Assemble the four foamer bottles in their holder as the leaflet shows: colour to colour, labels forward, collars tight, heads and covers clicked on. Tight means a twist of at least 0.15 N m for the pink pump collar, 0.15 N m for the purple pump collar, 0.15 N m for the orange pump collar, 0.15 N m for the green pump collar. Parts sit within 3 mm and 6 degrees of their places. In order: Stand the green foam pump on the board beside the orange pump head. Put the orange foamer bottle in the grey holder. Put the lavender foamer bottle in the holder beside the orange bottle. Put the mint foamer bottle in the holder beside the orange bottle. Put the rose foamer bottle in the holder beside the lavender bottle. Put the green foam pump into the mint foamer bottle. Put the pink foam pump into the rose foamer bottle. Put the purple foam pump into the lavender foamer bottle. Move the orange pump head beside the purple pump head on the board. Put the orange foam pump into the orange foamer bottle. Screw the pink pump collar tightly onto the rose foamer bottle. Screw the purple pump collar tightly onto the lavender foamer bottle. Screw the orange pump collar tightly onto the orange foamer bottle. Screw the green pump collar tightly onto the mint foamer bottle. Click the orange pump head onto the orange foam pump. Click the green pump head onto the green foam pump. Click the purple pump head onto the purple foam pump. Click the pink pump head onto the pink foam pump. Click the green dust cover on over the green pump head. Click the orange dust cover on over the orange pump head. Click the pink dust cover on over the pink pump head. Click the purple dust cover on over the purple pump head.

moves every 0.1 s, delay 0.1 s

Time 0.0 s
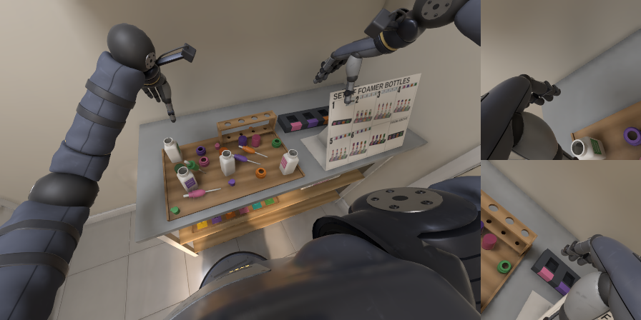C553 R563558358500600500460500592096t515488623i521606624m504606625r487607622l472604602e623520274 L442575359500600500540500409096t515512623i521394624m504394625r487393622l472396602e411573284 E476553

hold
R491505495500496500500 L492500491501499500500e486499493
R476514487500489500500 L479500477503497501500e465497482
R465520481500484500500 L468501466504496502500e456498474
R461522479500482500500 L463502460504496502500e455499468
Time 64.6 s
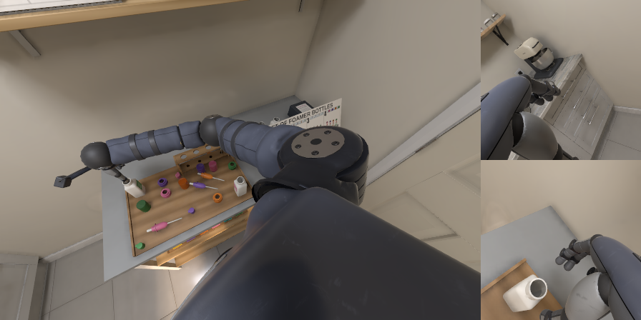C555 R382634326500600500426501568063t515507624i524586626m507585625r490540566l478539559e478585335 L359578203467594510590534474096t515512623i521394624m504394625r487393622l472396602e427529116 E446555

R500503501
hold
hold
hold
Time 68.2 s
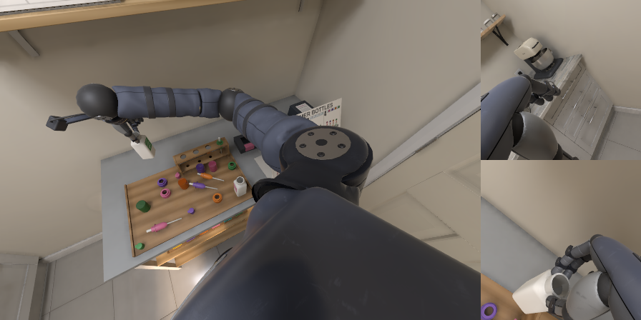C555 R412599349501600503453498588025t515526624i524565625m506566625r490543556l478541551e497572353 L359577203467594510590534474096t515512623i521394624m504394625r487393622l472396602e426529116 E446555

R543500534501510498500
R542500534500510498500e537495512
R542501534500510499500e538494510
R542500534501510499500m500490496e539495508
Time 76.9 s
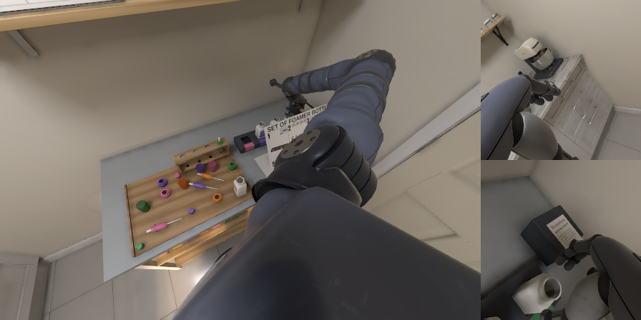C555 R567633427504600499570498571063t515508624i524585625m507586625r490540566l479539560e576544345 L359577203467594510590534474096t515512623i521394624m504394625r487393622l472396602e426529116 E446555

R500450499500496501500
R500456499500490501500
R500464499500483500500e515480483
R499470498500477500500
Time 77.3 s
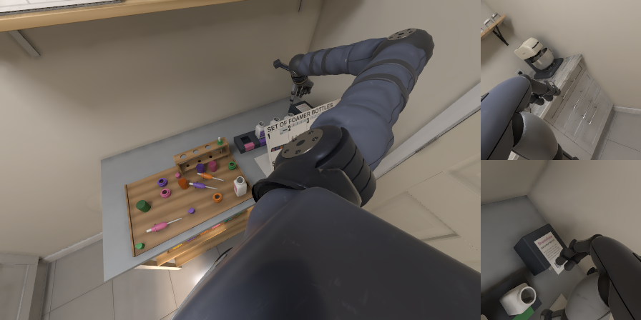C555 R567615427503600500562498578063t515508624i524585625m507586625r490540566l479539560e581536341 L359577203467594510590534474096t515512623i521394624m504394625r487393622l472396602e426529116 E446555

R497475494500473500500
R496477490500472500500
R494479487500472501500
R492483484499472501500
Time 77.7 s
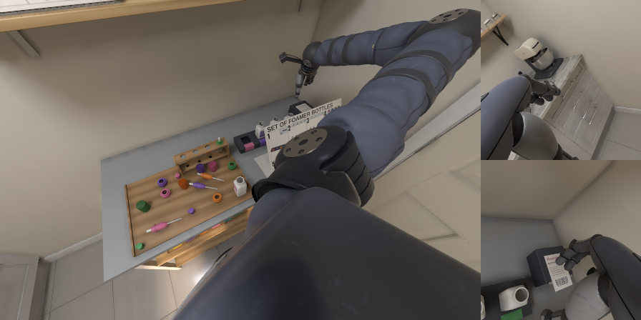C555 R565603423503600501521498598063t515508624i524585625m506586625r490540566l479539560e588525330 L359577203467594510590534474096t515512623i521394624m504394625r487393622l472396602e426529116 E446555

R490487481500473501500
R489491479500473501500
R489495478500472500500
R489498478499472500500
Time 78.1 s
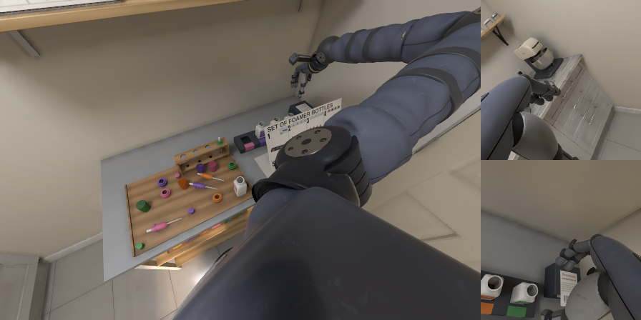C555 R560599414502600502479498598063t515508624i524585625m506586625r490540566l479539560e594522321 L359577203467594510590534474096t515512623i521394624m504394625r487393622l472396602e426529116 E446555

R488499477499472500500
R488500477499472501500
R488500478500472501500
R488501478500471500500
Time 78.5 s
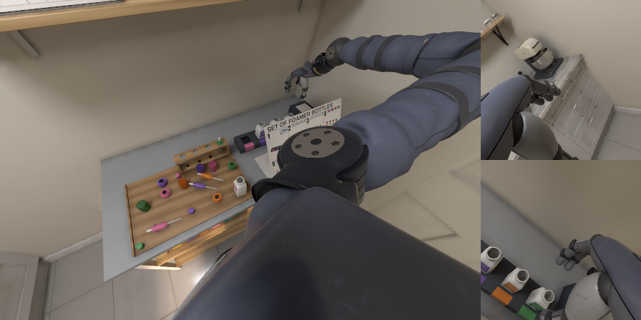C555 R556599406501600502445499584063t515508624i524585625m506586625r490540566l479539560e599528315 L359577203467594510590534474096t515512623i521394624m504394625r487393622l472396602e426529116 E446555

R488501477499471500500
R488500477499472500500
R489500477499472500500
R489500478499472500500
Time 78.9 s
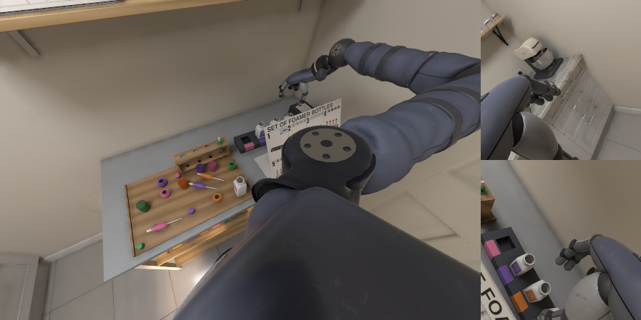C555 R550599394500600503413499548063t515508624i524585625m506586625r490540566l479539560e602539312 L359577203467594510590534474096t515512623i521394624m504394625r487393622l472396602e426529116 E446555

R489500478499472500500
R488500477499472500500
R488500477500472500500
R488500478500472499500
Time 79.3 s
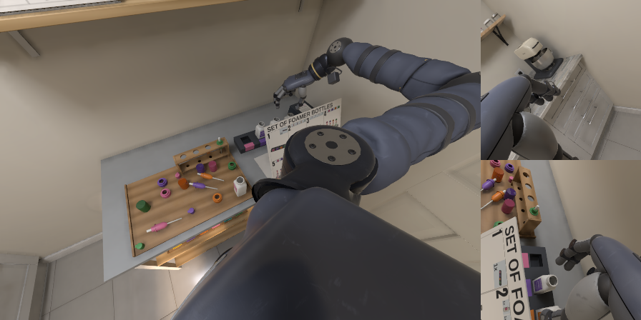C555 R545599384499600503400499508063t515508624i524585625m506586625r490540566l479539560e602543313 L359577203467594510590534474096t515512623i521394624m504394625r487393622l472396602e426529116 E446555

R489500478499472499500
R488500478499472500500
R488500478499473500500
R488500478499473500500
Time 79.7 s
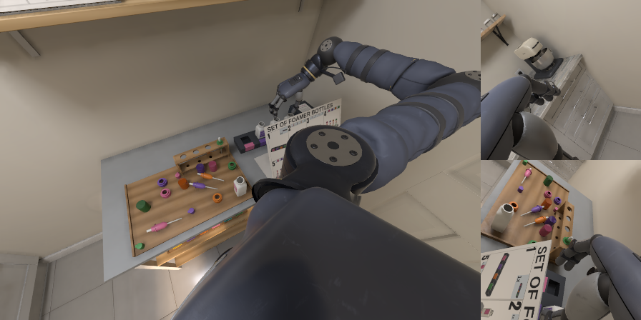C555 R539599374499600502406499466063t515508624i524585625m506586625r490540566l479539560e600544318 L359577203467594510590534474096t515512623i521394624m504394625r487393622l472396602e426529116 E446555

R487500478499472500500
R487500478500472500500
R486500478500473500500
R486500479499473499500
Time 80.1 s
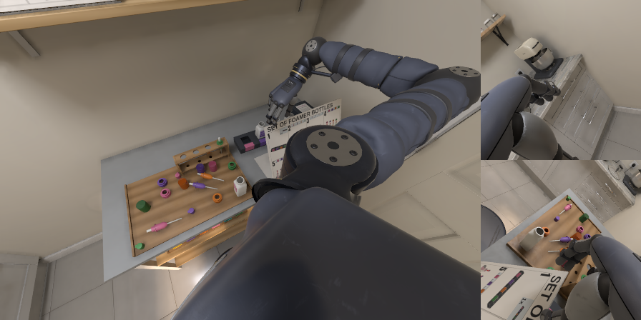C555 R533599365498600501429499430063t515508624i524585625m506586625r490540566l479539560e597545323 L359577203467594510590534474096t515512623i521394624m504394625r487393622l472396602e426529116 E446555

R486500480499472499500
R484500480500472500500
R483500480500473500500
R484500480500473500500
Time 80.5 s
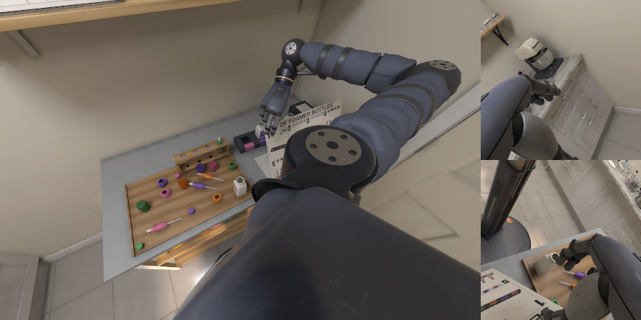C555 R528599357498600501459500409063t515508624i524585625m506586625r490540566l479539560e593545328 L359577203467594510590534474096t515512623i521394624m504394625r487393622l472396602e426529116 E446555

R484500481500473500500
R483500481500472499500
R482500482499472499500
R481500482499473500500
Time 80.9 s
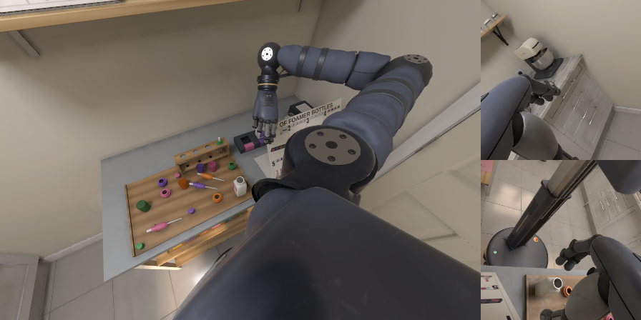C555 R519599347499600500506500400063t515508624i524585625m506586625r490540566l479539560e584546339 L359577203467594510590534474096t515512623i521394624m504394625r487393622l472396602e426529116 E446555

R481500482500473500500
R482500482500473500500
R482500482500473500500
R482501482500472500500
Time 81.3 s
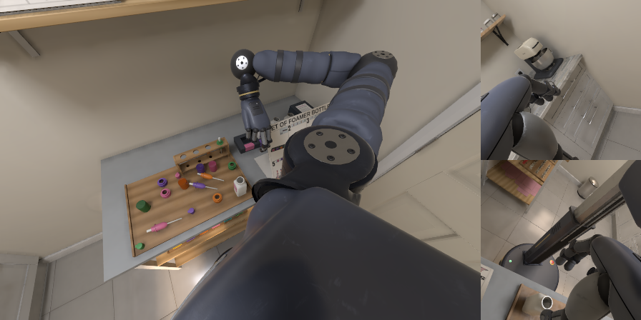C555 R511599339499600500546500411063t515508624i524585625m506586625r490540566l479539560e572548349 L359577203467594510590534474096t515512623i521394624m504394625r487393622l472396602e426529116 E446555

R482503482500472500500
R482505483500473500500e466504518
R484509484500473500500e463504516
R485513485500472500500e464505514
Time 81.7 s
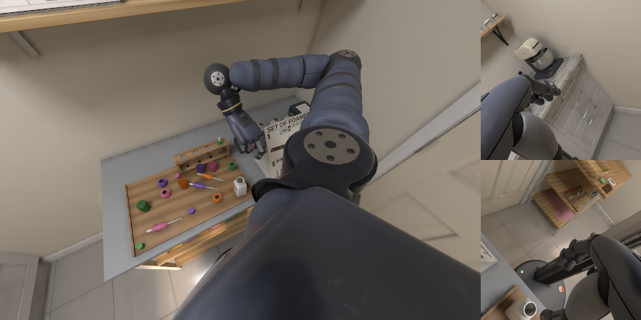C555 R503602332500600500579500439063t515508624i524585625m506586625r490540566l479539560e557550356 L359578203467594510590534474096t515512623i521394624m504394625r487393622l472396602e426529116 E446555

R487516487500473500500e465508511
R490520490500473500500e468509508
R493523493500472500500e472509506
R496524495500472500500e476503505
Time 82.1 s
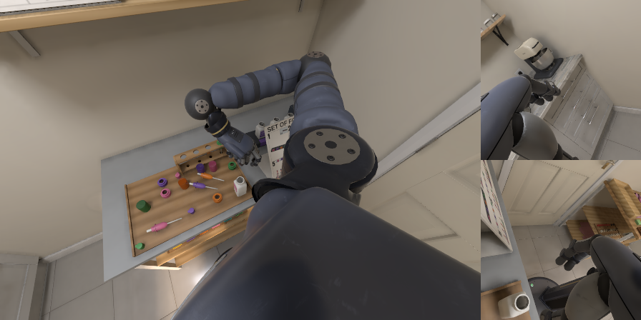C555 R499610327500600500597500477063t515508624i524585625m506586625r490540566l479539560e543554361 L359577203467594510590534474096t515512623i521394624m504394625r487393622l472396602e426529116 E446555

R498528497500477500500e479497504
R499536499500484500500e483504502
R500543500500491501500e489513500
R501546500
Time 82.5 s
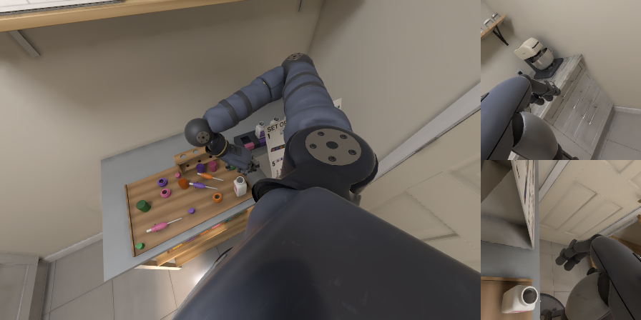C555 R498626327500600500600500503063t515508624i524585625m506586625r490540566l479539560e535556362 L359577203467594510590534474096t515512623i521394624m504394625r487393622l472396602e426529116 E446555

R501536500500499500500
R501516500
R500503500
hold
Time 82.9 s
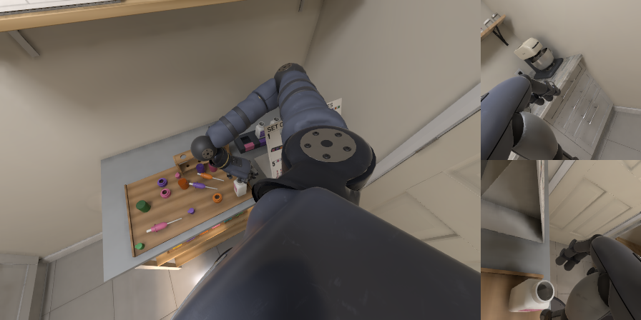C555 R498635326500600500600500504063t515508624i524585625m506586625r490540566l479539560e533560361 L359577203467594510590534474096t515512623i521394624m504394625r487393622l472396602e426529116 E446555

hold
hold
R499508500t500506500i500496500m500496500
R499516500t500513500i500488500m500488500
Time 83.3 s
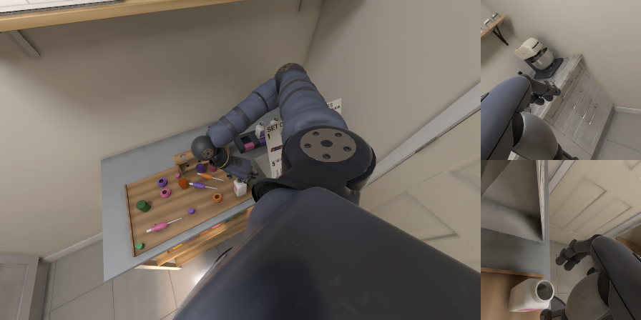C555 R498637327500600500600500504061t515509624i524585625m506585625r490540566l479539560e533561361 L359577203467594510590534474096t515512623i521394624m504394625r487393622l472396602e426529116 E446555

R499519500t500513500i500488500m500488500
R500517500t500511500i500488500m500488500
R500513500500501501500t500509500i500489500m500489500
R500508500t500508500i500495500m500495500
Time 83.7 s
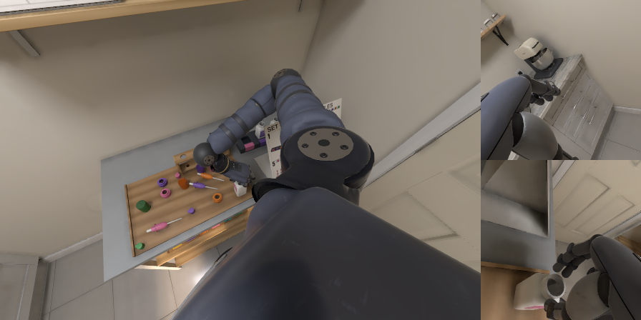C555 R498644327500600500600500504031t515523624i524569625m506570625r490540566l479539560e531564361 L359577203467594510590534474096t515512623i521394624m504394625r487393622l472396602e426529116 E446555

Rt500502500i500496500m500495500
R500501500t501503499i499496499m500498499
Rt502515495i499490497m499492497r500500498l500500498
Rt503527491i498486496m499488495r500500497
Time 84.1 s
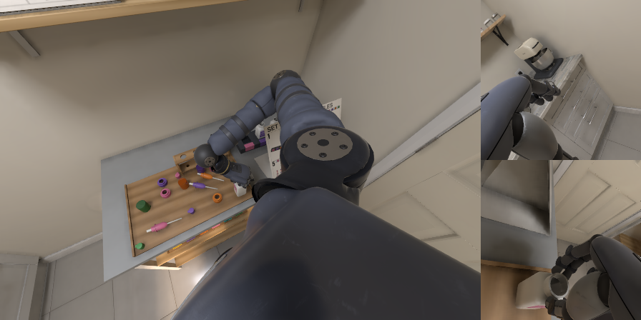C555 R497645327499600500600501503026t515525624i524566625m506566625r490540565l479539559e531565361 L359577203467594510590534474096t515512623i521394624m504394625r487393622l472396602e426529116 E446555

Rt503527491i498486496l501500497
Rt503527491i498485495m500488495r500500497
Rt502526491r500500497l501501497
Rt502524492i498486496m500489496
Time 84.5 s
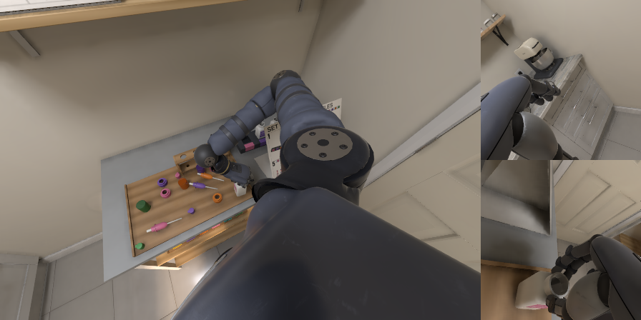C555 R497645327499600500600501503024t515527624i524566625m506565624r490540561l479539556e531565361 L359577203467594510590534474096t515512623i521394624m504394625r487393622l472396602e426529116 E446555

Rt502523493i498487496r500500497l500500498
Rt502521494i498488497m500490497l500500498
R500497500t502518495i498489497m500492497r500501497l500500498
R500486500t502517495i498490497l500501498
R500472500t501516496m500493498l500501498
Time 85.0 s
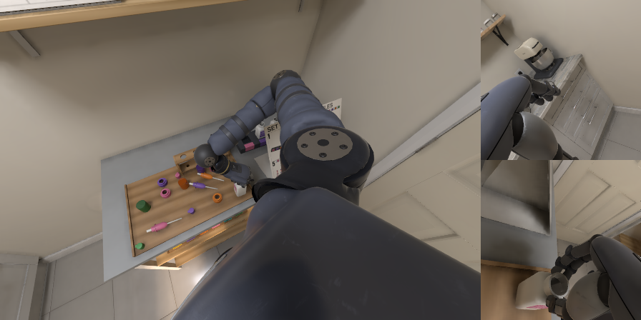C555 R498644326499600500600501503024t515526624i524566625m506565625r490541558l479540553e532563361 L359577203467594510590534474096t515512623i521394624m504394625r487393622l472396602e426529116 E446555

R501463502500503500500t501515496i499491498r499501499
R501462505500508500500l500501499
R501471506500516500500r499501499
R501480507501523500500r500501499
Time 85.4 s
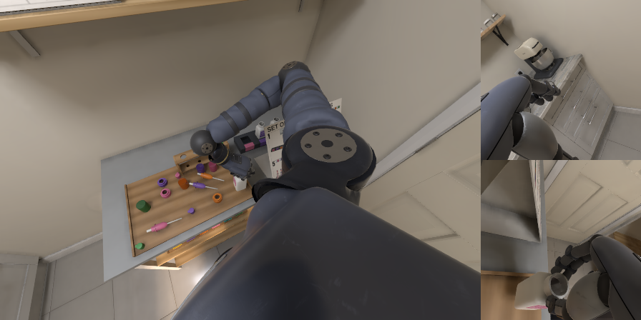C555 R498628328499600500600501495025t515526624i525566626m506565625r490542557l478541551e538557361 L359577203467594510590534474096t515512623i521394624m504394625r487393622l472396602e426529116 E446555

R501486509501527500500
R501488511500528501500e521491496
R502490513500528501500t501514497m500494498e523489496
R502491514501528500500
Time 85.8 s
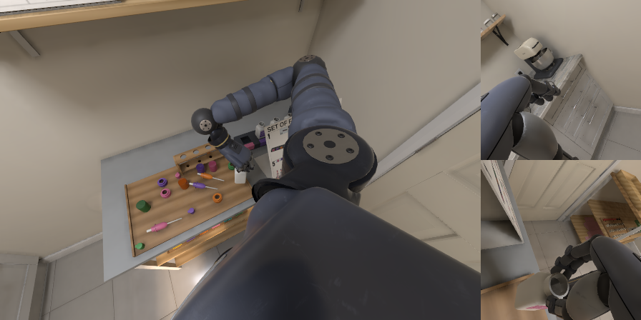C555 R498622332498600501589502455025t515526624i525566626m506565625r490543556l478542551e548553359 L359578203467594510590534474096t515512623i521394624m504394625r487393622l472396602e426529116 E446555

R502492515501528500500i498492498r500501500
R502494515501527501500
R502497516501527500500t502513497
R502498517501527500500m500495498
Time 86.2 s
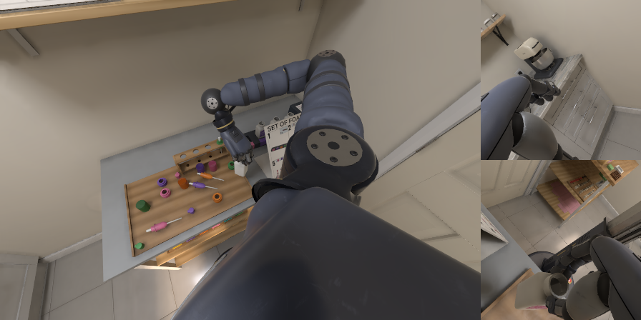C555 R499618339499600503563503422025t515526624i524566626m507565625r490543556l478542551e557551357 L359577203467594510590534474096t515512623i521394624m504394625r487393622l472396602e427528116 E446555

R502499517501527501500
R502499516501527500500t501513497
R502500516501527500500
R502500516501527500500
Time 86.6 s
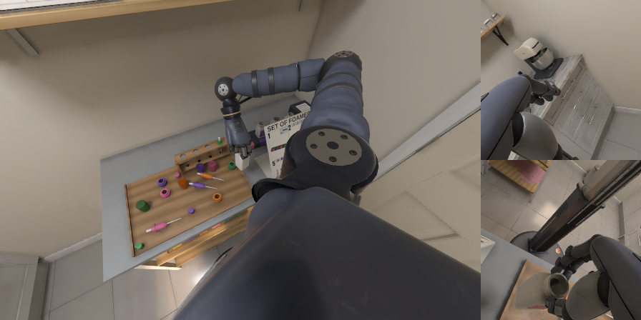C555 R500618346501600505526504403025t515525624i524566626m507565625r490543556l478542551e564550353 L359577203467594510590534474096t515512623i521394624m504394625r487393622l472396602e426528116 E446555

R502500516501528500500
R502500517501528500500
R502500517501527500500
R502500516501527500500
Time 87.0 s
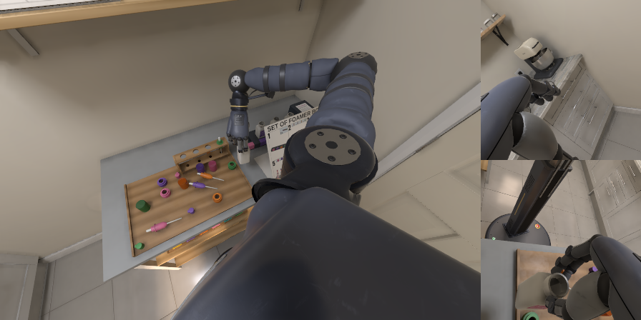C555 R501618354503600505483505402025t515525624i524566626m507565625r490543556l478542551e571549350 L359577203467594510590534474096t515512623i521394624m504394625r487393622l472396602e426528116 E446555

R502500516501527500500
R502499517500527500500
R502499517500527499500
R502500517501527499500
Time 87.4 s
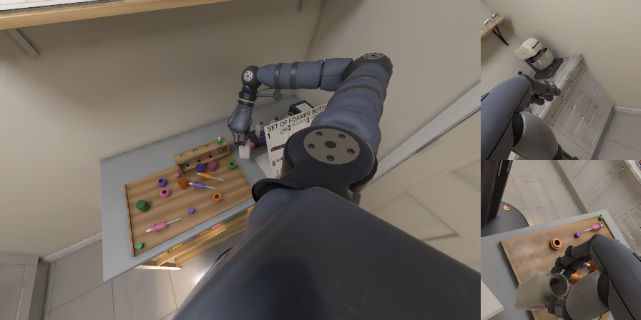C555 R502618360505600504449506414025t515525624i524566626m507565625r490543556l478542551e575549347 L359577203467594510590534474096t515512623i521394624m504394625r487393622l472396602e426528116 E446555

R501500517501528499500
R502500517501528499500
R502500517501527500500
R502500516500527500500
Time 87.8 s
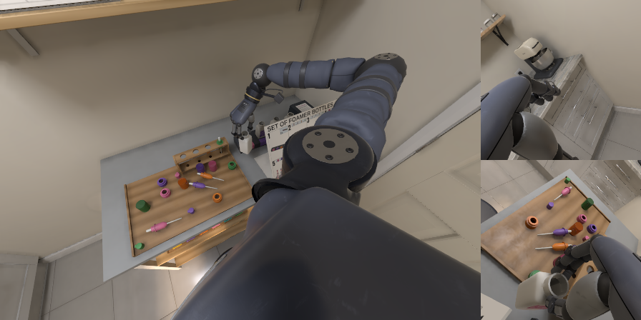C555 R503618369509600501415508447025t515525624i524566626m507565625r490543556l478542551e581547342 L359577203467594510590534474096t515512623i521394624m504394625r487393622l472396602e426528116 E446555

R502500516500527499500
R502500517500527499500
R502499517500528499500
R502499517500528499500e507500494
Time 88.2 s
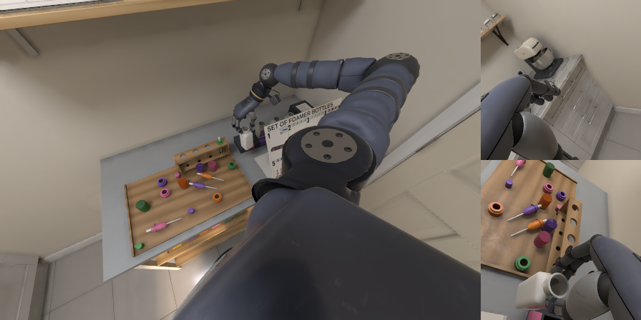C555 R504618376510599497401509486025t515525624i524566626m507565625r490543556l478542551e584546339 L359577203467594510590534474096t515512623i521394624m504394625r487393622l472396602e426528116 E446555

R502500517500527499500e505500496
R502500517500527500500e504499496
R502500517500527499500
R502500516500528499500
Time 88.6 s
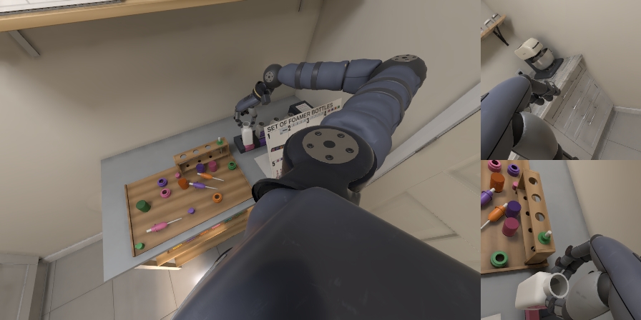C555 R505619383508599492404510528025t515525624i524566626m507565625r490543556l478542551e585546338 L359577203467594510590534474096t515512623i521394624m504394625r487393622l472396602e426529116 E446555

R501500517500528499500
R502501517500528499500
R502502517499528500500
R502503516499527500500
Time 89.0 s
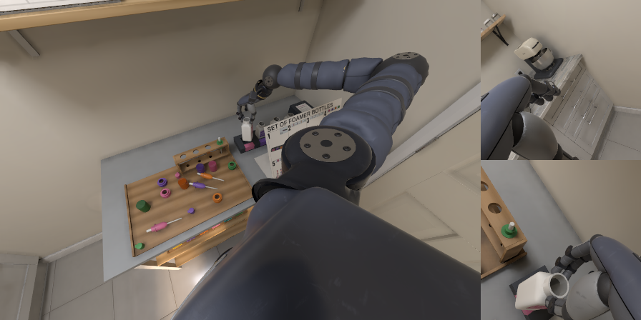C555 R505619391506599489425512565025t515525624i524566626m507565625r490543556l478542551e585545339 L359577203467594510590534474096t515512623i521394624m504394625r487393622l472396602e426529116 E446555

R503504516499527499500
R503505516500528499500
R502507515500528500500
R502509513499528500500
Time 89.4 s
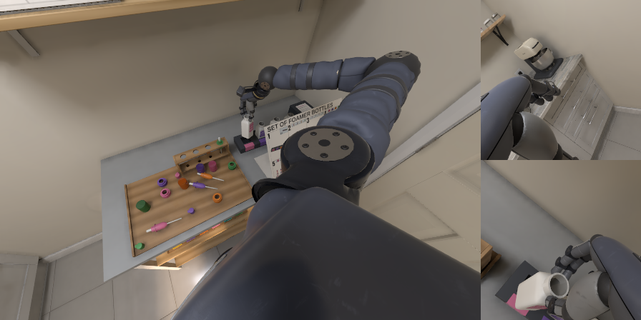C555 R506621398501599486457513590025t515525624i524566626m507565625r490543556l478542551e581546342 L359577203467594510590534474096t515512623i521394624m504394625r487393622l472396602e426529116 E446555

R502512511499528500500
R501516509499527500500
R501523505500517500500
R500528502500506500500
